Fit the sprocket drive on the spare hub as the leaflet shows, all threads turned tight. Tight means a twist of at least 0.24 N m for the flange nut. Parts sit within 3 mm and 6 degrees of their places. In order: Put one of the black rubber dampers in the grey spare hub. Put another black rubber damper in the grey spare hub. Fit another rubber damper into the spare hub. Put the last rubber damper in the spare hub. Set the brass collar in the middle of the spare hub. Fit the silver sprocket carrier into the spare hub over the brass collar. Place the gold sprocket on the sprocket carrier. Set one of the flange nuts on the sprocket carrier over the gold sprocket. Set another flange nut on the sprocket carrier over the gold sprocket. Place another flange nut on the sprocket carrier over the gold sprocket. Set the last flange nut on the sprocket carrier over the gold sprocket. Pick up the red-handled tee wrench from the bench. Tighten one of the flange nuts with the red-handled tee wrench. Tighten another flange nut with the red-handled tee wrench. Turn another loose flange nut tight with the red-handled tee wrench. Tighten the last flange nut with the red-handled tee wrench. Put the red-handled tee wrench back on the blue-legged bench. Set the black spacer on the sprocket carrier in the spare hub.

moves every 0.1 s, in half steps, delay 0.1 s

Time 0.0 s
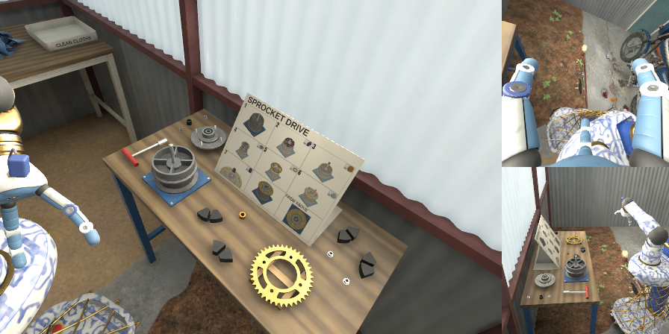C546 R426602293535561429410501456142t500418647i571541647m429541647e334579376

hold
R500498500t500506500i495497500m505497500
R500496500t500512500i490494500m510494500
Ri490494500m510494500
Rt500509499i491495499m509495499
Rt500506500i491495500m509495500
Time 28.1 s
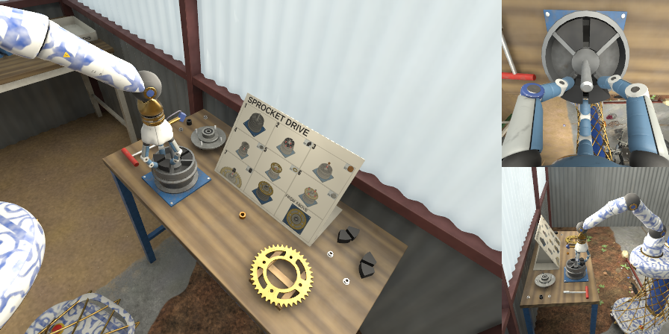C546 R441659402501600499530499405042t500472646i525515646m475515646e385550366

R500512500t500504499i494495498m508496497
R500510500
hold
Rt500505499i495497499
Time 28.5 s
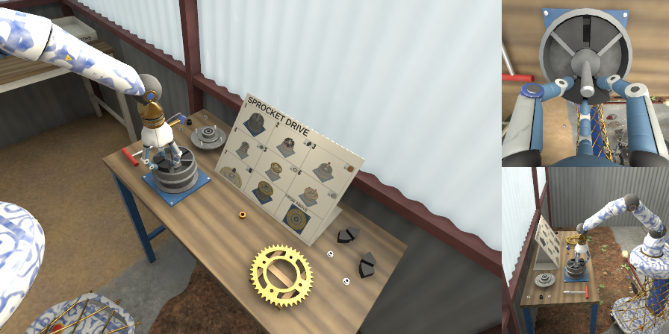C546 R441661402502600499530499405041t500472646i525513645m474514646e385550366

hold
hold
Rt500503499i498499500m504498499
Rt500500499i499500500m500499500
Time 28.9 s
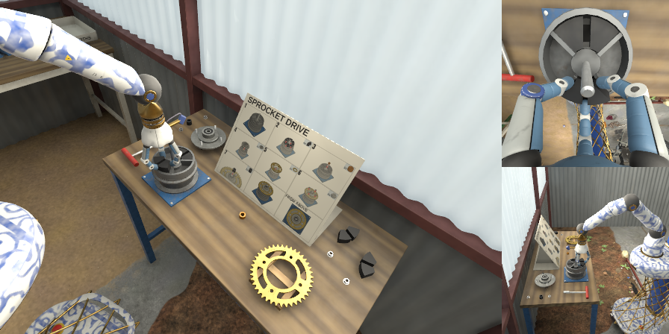C546 R441661402502600499530499405041t500471647i525513646m474514646e385550366

Rt500499500i501500500m499500500
Rt500498500i502501500m499501500
Rt500498500i502501500m499502500
Rt500497500i502502500m498502500
R500502500t500498500i501501500
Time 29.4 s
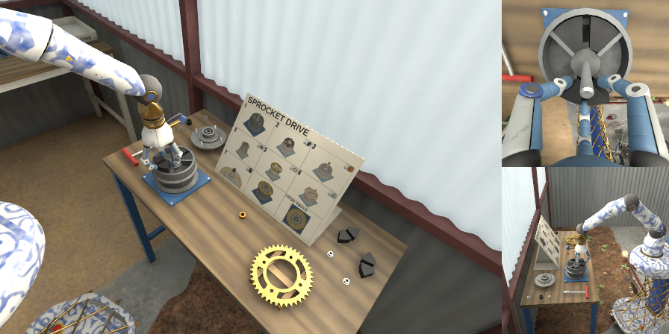C546 R441661402501600499530499405047t500468646i527515646m472515646e385550366

hold
R500496500m498502501
R500488500m498503501
R500482500m499502501
R500482500m501500500
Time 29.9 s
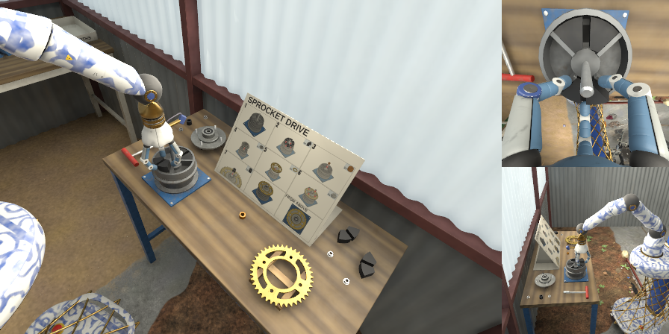C546 R441660402501600499530499405049t500467647i527515646m470517647e385549366

R500488500m501499500
Rt500499500i501501500
Ri501501501
Ri502501501
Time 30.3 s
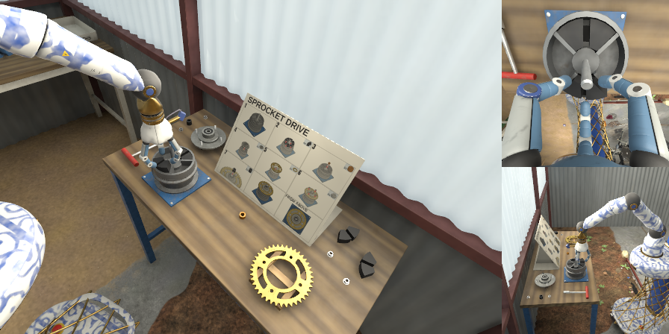C546 R441658402501600499530499405050t500467647i529516647m471516647e384549365

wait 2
R499498496t500506500i495498500m505497500
R497498493502500502500t500511500i490495500m510495500
Rt500512500i489494500m511494500
R500500498t500512500i489494500m511494500
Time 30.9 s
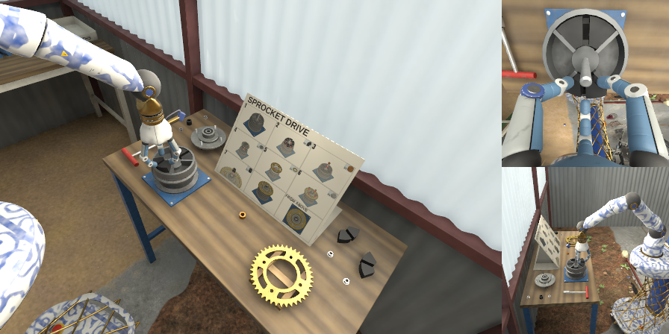C546 R440657402501600500530500405034t500476647i522513647m478513647e385548364

Rt500502499i497498498m503498498
Rt500502498i495497497m504498497
R498502500i496497496m502499497
R498504500t500506498i492495497m506497498
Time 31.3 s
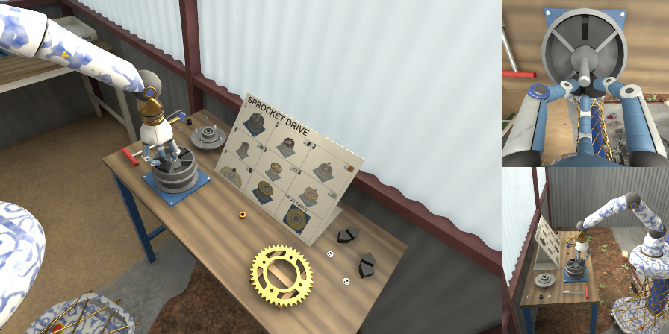C546 R441658402500600500530500405024t500480645i519511646m484509644e385548364

R498506500t500505499m505497499
R498510500
R496516499
R496518501
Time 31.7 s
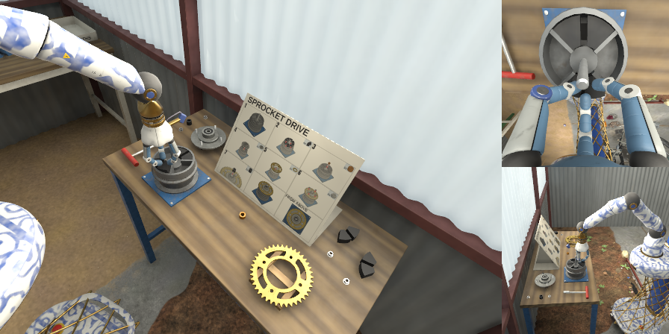C546 R441660401501600500530500405016t500485644i519510646m489506643e385549365

R496516501
R496514499i492496497
R496512499
hold
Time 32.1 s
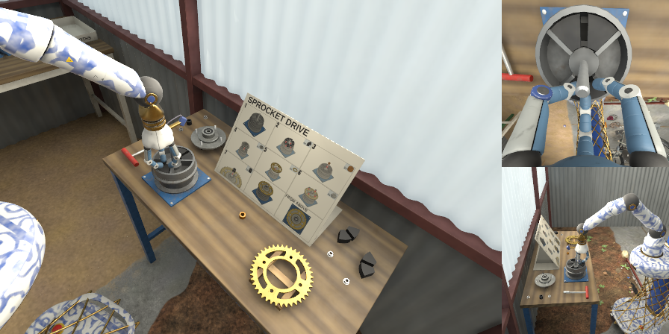C546 R441662401501600500530500405016t500486643i519511647m489506643e386550366

Rt500499501
hold
hold
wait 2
R496494499t500498501i493496497m498501501
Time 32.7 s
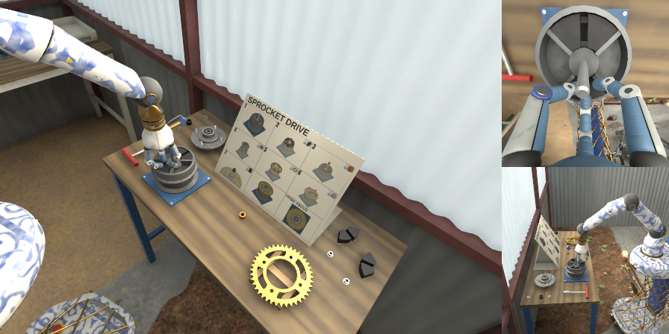C546 R441662401501600500530500405016t500486644i519511647m489506643e386550366

R496480499t500491502i500500499m492505502
R496472499t500484503i507505500m484509503
R496474499t500483502i510506500m483509503
R500484500i510506500
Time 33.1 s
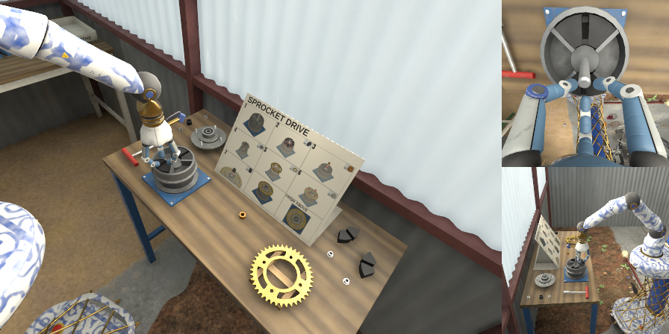C546 R440657401501600500531500405038t500472647i523513646m477513646e385548364

R502494500
hold
Ri501501500m499501500
hold
hold
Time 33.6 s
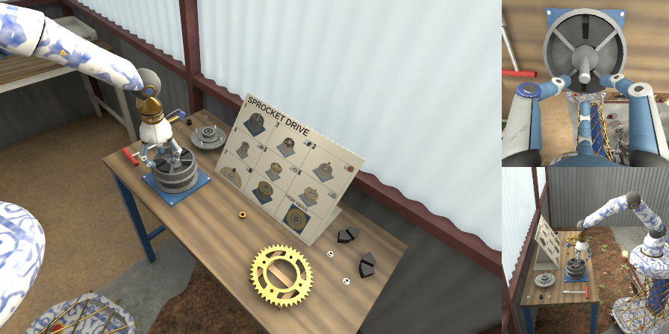C546 R440656401500600500530500405051t500467647i529517646m471517647e385547364

R493502495m501500499
R487502490t500508497i490494497m511494496
R486504488t500502500i499499500m502499500
R488508486t500505499i494496499m506496499
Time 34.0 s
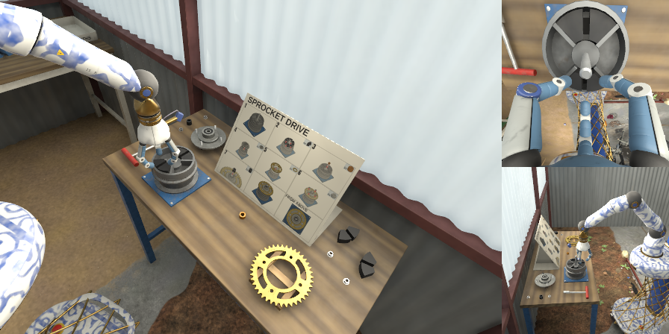C546 R438657400500600500530500405040t500471645i524514645m477514645e383546363

R491510491t500515495i483490492m518490492
R493510493t500499501i501501501m498501501
R496510497
R498512500
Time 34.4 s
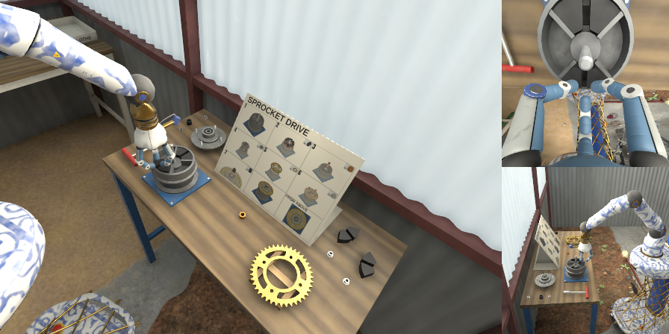C546 R437659398500600500531500405034t500473646i521512645m480512645e383546363

R500512500
R500510498
R500508498
R500506500
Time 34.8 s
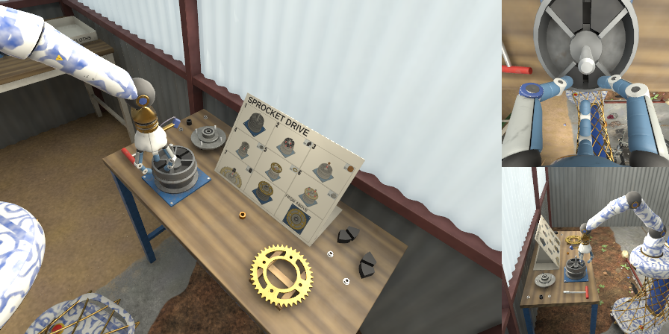C546 R437661398500600500530500405044t500470647i526515646m474515647e384547364

R500506500
R502506500
hold
hold
Ri501500501
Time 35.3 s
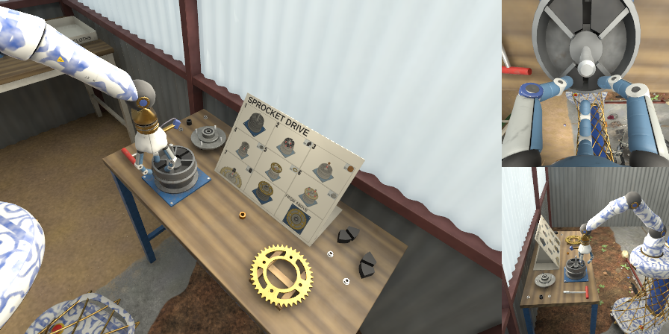C546 R437662398501600500531500405044t500470647i525515646m474515647e384547364

hold
Ri502500501
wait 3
R500488498t500494500i508503501m495503500
R500468498t500489500i512505501m492505500
R501448492t500491500i509505500m493504500
R503438482500500498500t500496500i503502500
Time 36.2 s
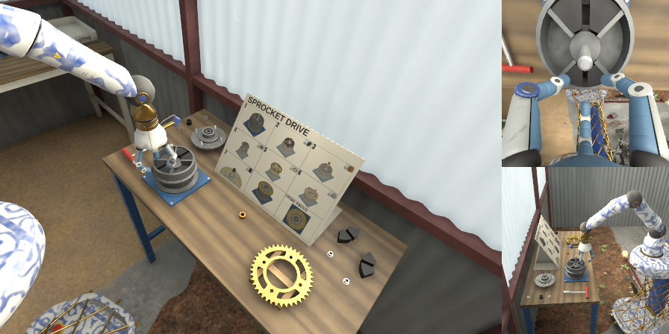C546 R437656398501600500531500405061t500461647i534519647m468519647e382544362

R511436453501500492500
R520438422502500488500
R526440397502502486500
R530444387502500484500
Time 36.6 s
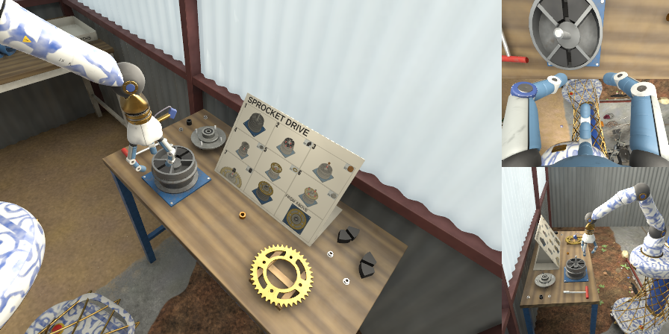C546 R441643383508600502530499405062t500461647i534519647m467519647e378534349

R530446383503500482500
R530444381503500482500
R530444381503500482500
R532446382501502482500
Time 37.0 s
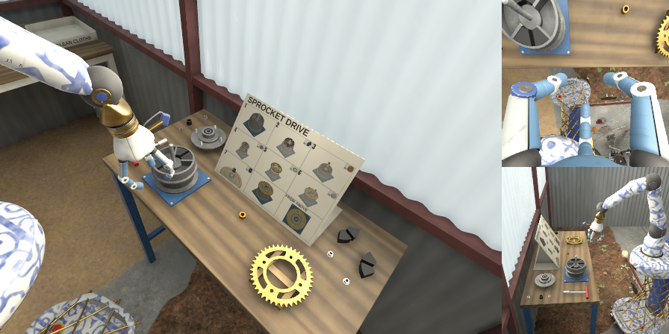C546 R447631359521598506531499405062t500461647i534519647m467519647e372524329

R530448383501502482500
R529452389501500482500
R525468405500500486500
R522490424500502490500
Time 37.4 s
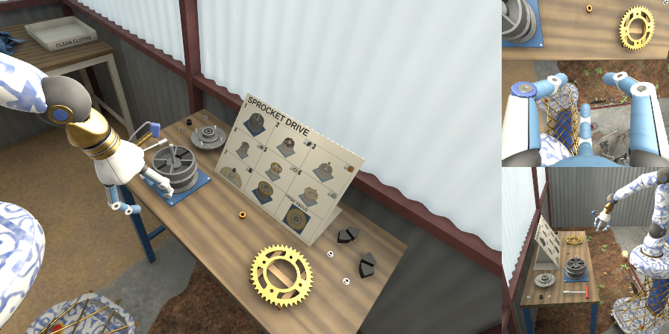C546 R453622336532594508530497405062t500461647i534519647m467519647e367520310

R515514458499502492500
R506528485
R502522498
hold
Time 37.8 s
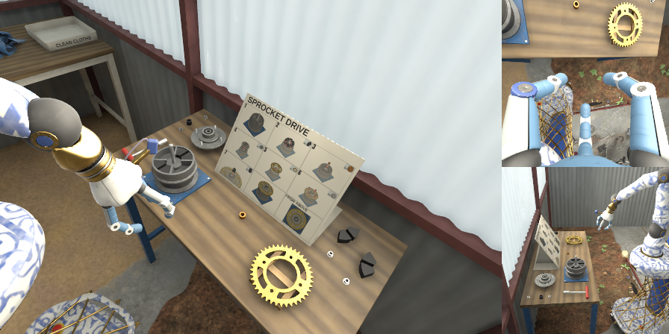C546 R455626331535593507529496404062t500461647i534519647m467519647e368521311

hold
hold
R500500500
B505496505
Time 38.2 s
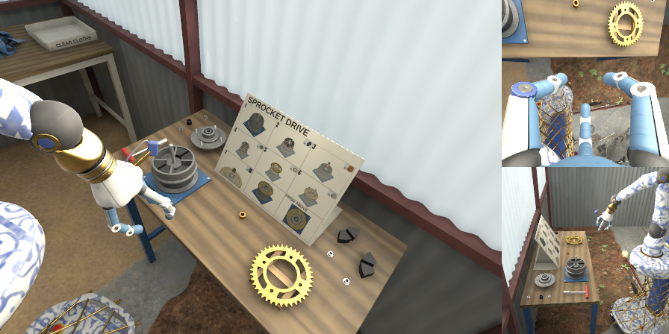C546 R455626330536593507529496404062t500461647i534519647m467519647e368521311

B513489513
B522481522
B530474530
B537468537
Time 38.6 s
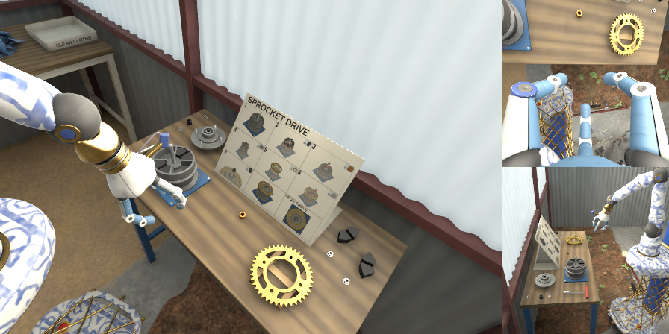C546 R463626341535593509535496406062t500461647i534519647m467519647e377521316

B542464542
B545462545
B546462546
B545463545
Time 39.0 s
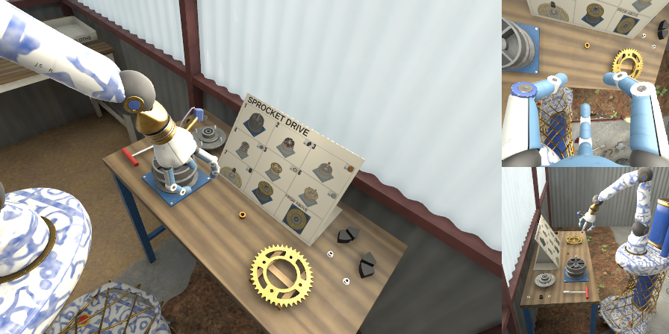C546 R478626365534593514547496412062t500461647i534519647m467519647e396521329

B541465541
B535470535
B528476528
B520483520
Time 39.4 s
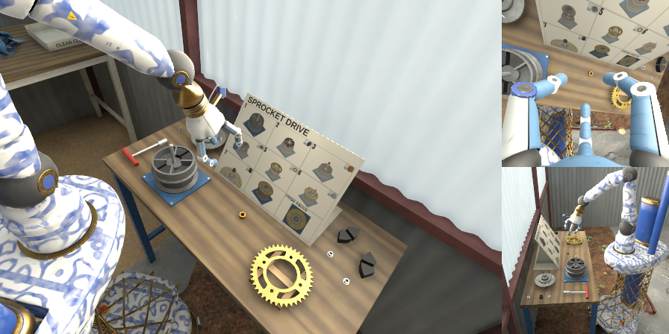C546 R488626386532593517556496417062t500461647i534519647m467519647e410521342

B511490511
B503495504
B497494500
B493487499
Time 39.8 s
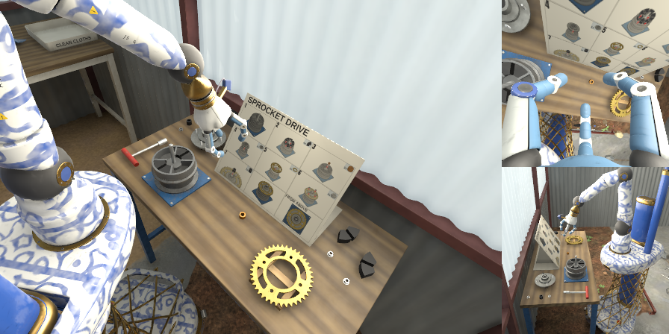C546 R490626390532593518557496418062t500461647i534519647m467519647e413521344

B490478500
B487472500
B485467500
B483464500
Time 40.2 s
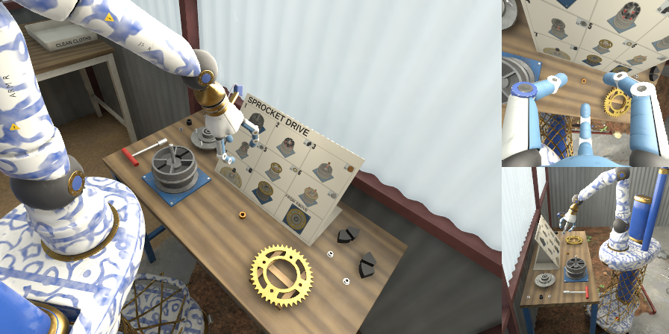C546 R501626383532593518557496418062t500461647i534519647m467519647e424521338

B481461500
B481459500
B481459500
B482461500
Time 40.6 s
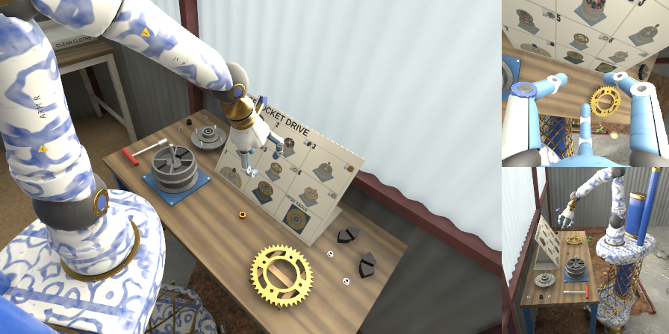C546 R517626372532593518557496418062t500461647i534519647m467519647e439521327

B483465500
B485468500
B488474500
B491480500
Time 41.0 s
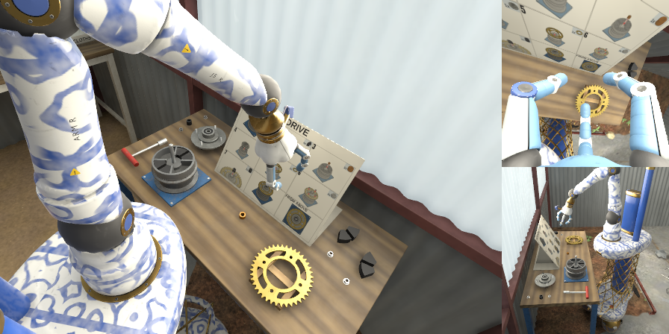C546 R529626364531593518557496418062t500461647i534519647m467519647e452521319

R498500502 B494488500
hold
hold
hold
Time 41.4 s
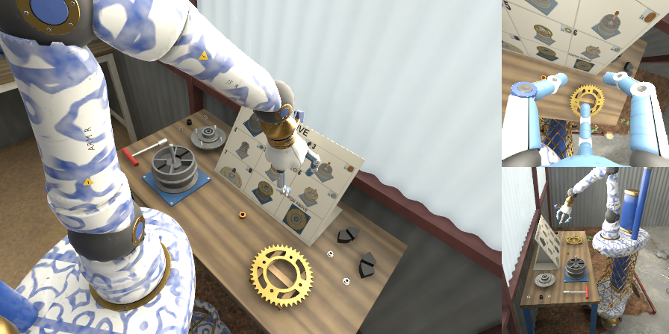C546 R532626362532593518557496418062t500461647i534519647m467519647e455521317

hold
hold
R500482500
R504464499502502500500
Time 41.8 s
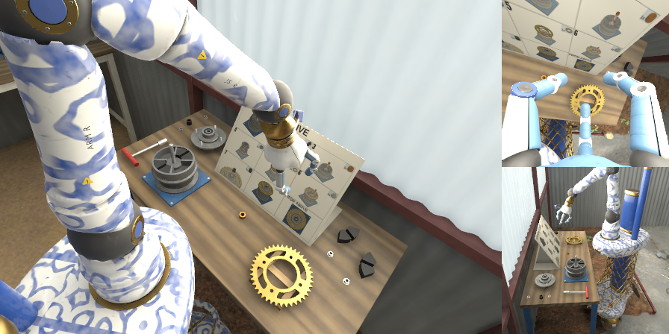C546 R532624362532593518557496418062t500461647i534519647m467519647e454520315

R521454495506512503500
R544458493513524506500
R572480491521538505500
R593504488530550503500
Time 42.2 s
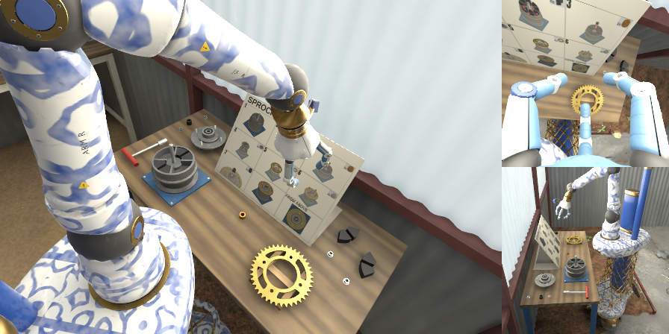C546 R540617361532592521543506410062t500461647i534519647m467519647e455521317

R603516486533554499500
R606518482535556499500
R608520480534556503500
R608522482531556511500
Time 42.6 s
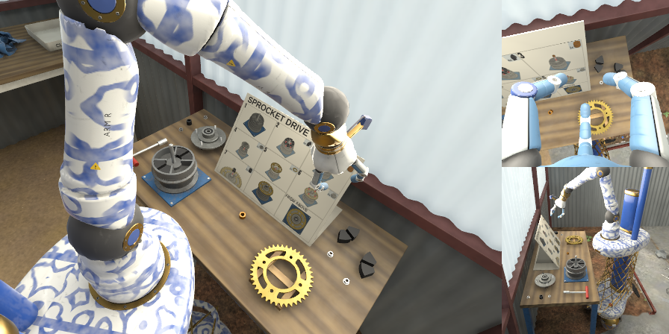C546 R563620358540587528504529404062t500461647i534519647m467519647e467526334

R605532488523556522500
R598546493517552531500
R583562497508544538500
R563574500501534543500
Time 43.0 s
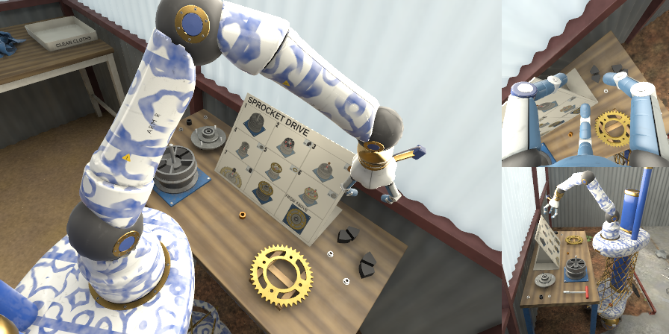C546 R583630356531592525462536415062t500461647i534519647m466519647e488541348

R538578504495522544500
R521580505492512541500
R507580507490506539500
R496582510488500537500
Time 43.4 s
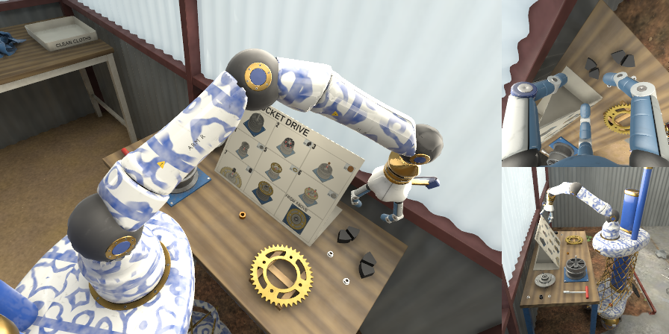C546 R588647357503599517444516419062t500461647i534519647m466519647e507563351

R492588511488498537500
R492592513491498533500
R492588511494498523500
R491572509496498514500
